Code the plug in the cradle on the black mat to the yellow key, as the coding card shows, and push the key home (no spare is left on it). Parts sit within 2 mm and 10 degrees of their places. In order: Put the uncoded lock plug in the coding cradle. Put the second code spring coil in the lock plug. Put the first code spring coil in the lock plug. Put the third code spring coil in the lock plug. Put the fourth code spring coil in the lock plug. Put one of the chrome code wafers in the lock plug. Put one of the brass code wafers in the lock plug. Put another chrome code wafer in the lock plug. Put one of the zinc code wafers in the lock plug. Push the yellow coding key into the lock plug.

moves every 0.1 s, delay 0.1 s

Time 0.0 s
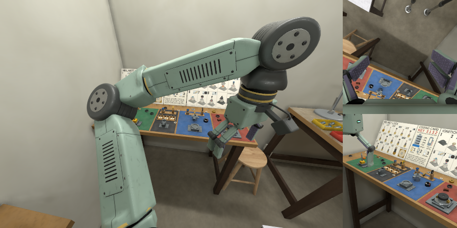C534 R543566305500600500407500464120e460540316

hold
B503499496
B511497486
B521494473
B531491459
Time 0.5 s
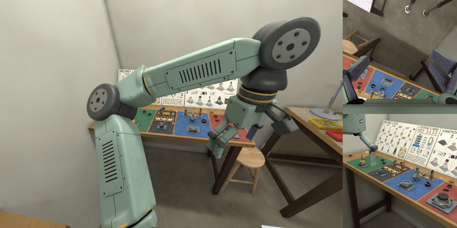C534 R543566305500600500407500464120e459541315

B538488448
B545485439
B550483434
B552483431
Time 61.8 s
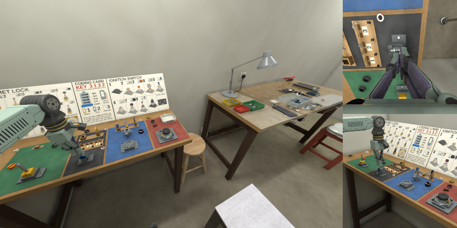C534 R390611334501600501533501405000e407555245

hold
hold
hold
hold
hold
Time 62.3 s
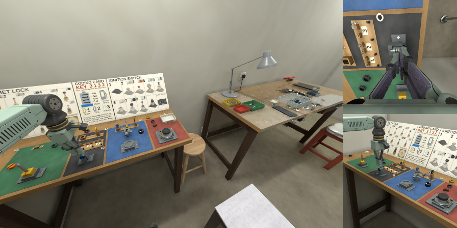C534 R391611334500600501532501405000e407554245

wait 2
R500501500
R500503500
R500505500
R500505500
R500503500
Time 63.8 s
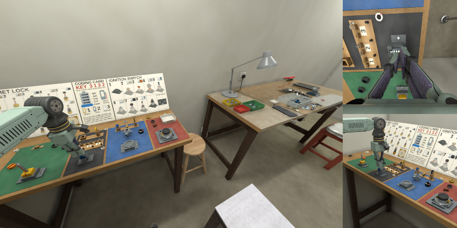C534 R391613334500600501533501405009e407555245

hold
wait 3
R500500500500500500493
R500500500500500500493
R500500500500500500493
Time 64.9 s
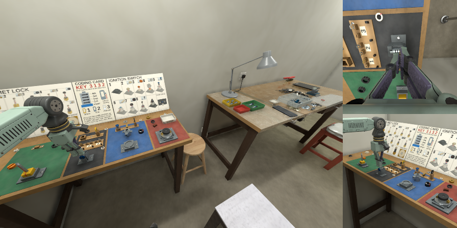C534 R391613334500600501532501405001e407555245

hold
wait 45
R500500500500500500508
hold
hold
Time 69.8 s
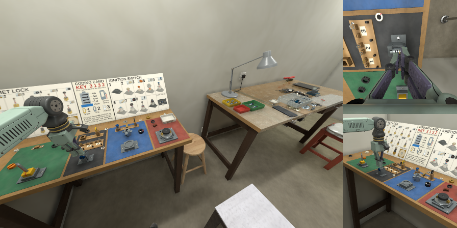C534 R391613334500600501532501405007e407555245

hold
hold
hold
R502497511
R504494523500499500500
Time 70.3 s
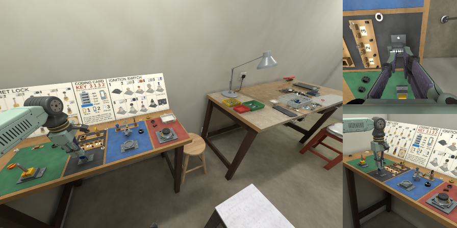C534 R391612335500600501533501405014e407555245

R505496537500497500500
R506500547500497500500
R506505547499498500500
R504510541
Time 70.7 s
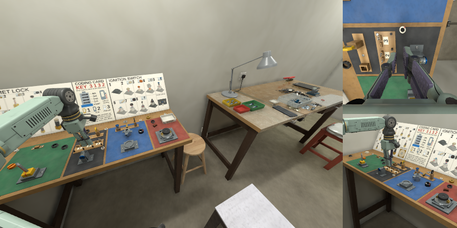C534 R393611352500600500536500407014e408555260

R502515531
R500517520501499501500
R500515510
R500512503
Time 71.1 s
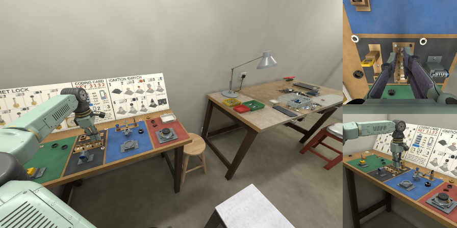C534 R394617364500600500537500407014e411560275

R500507500
hold
hold
hold
hold
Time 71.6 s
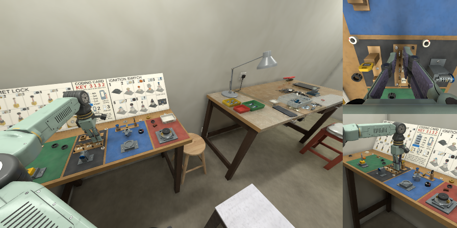C534 R394620364500600500537500407014e411561275

hold
hold
R500500500500500500486
hold
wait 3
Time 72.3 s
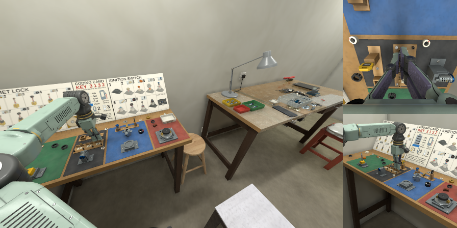C534 R394620364500600500537500407001e411561275

hold
hold
hold
hold
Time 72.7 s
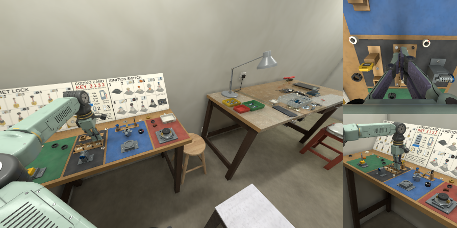C534 R394620364500600500537500407000e411561275

hold
R500496500
R500490499
R500482494
R498479487
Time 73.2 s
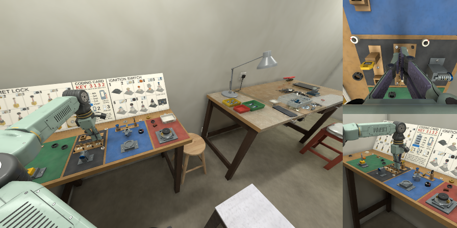C534 R394618364500600500537500407000e411560275

R496482473499502499500
R495487461499503499500e494486462
R494491458500503499500
R495494462500503499500
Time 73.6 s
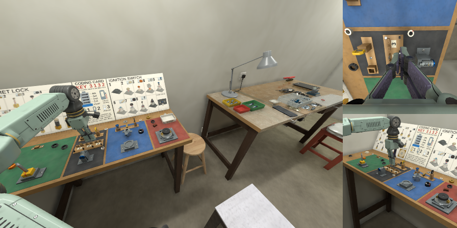C534 R392610353500600500535500406000e409555264

R496499468
R497501475
R498502482499500500500
R498502488
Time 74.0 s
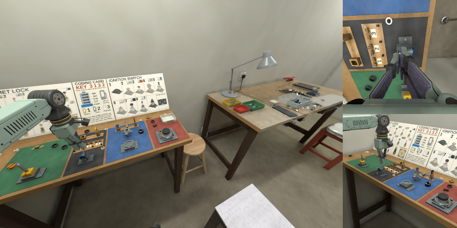C534 R391609339500600500532500405000e408553250

R499501495
hold
hold
hold
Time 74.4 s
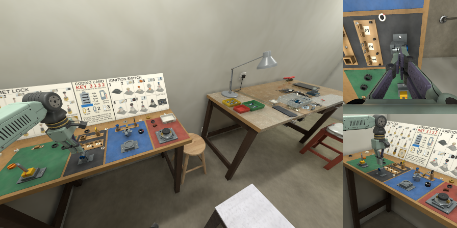C534 R390609336500600500532500405000e408553247

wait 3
R500503500502500500500
R500505500503500500500
R500504500
hold
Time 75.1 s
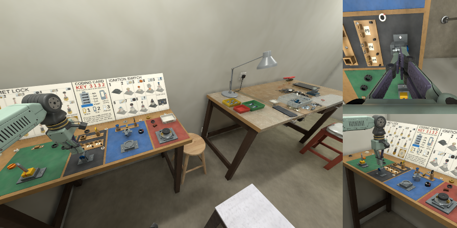C534 R390611336500600502532502405000e407554246

hold
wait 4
R500501500
R500503500
R500504500
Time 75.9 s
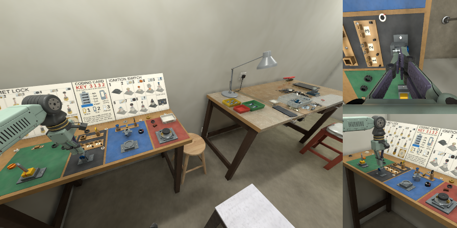C534 R390611336500600502532502405000e407554246

R500504500
R500503500
hold
hold
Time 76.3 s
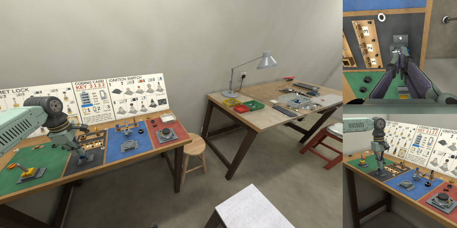C534 R390613336500600502532502405000e407555245

hold
hold
R500499500500500500510
R500499500500500500508
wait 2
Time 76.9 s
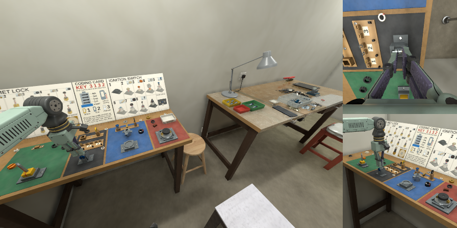C534 R390613336500600502532502405014e407555245

hold
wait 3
R495497508500499500500
R490494518
R485496530499498500500
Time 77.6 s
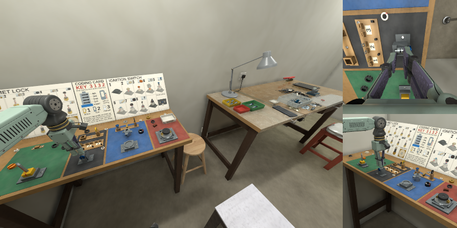C534 R389612338500600502533502406014e407555247

R481501538498497500500
R482507538498497501500
R485512532
R489515521
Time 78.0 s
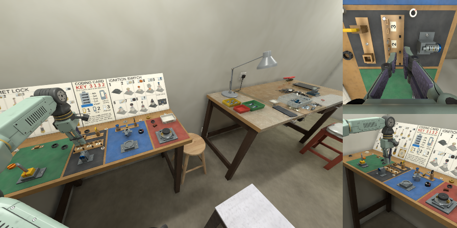C534 R381613353500600500537499407014e409558265

R493516512
R497514506
R499510502
R500506500
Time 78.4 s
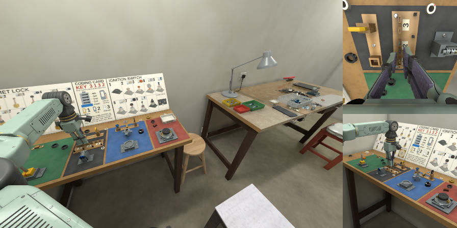C534 R379619358500600500537500407014e410562273

R500502500
hold
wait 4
R500500500500500500486
hold
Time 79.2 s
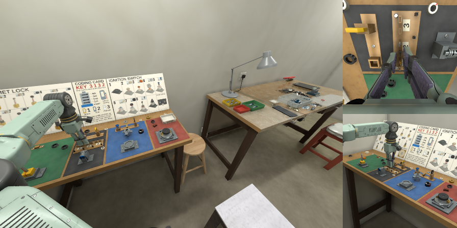C534 R379620358499600500537500407014e410563273

hold
hold
hold
hold
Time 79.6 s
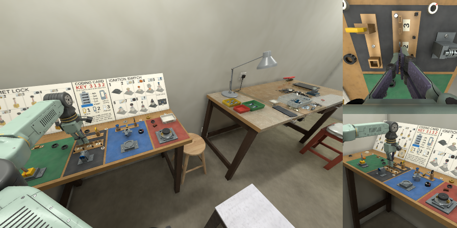C534 R379620358499600500537500407001e410563273

hold
hold
hold
hold
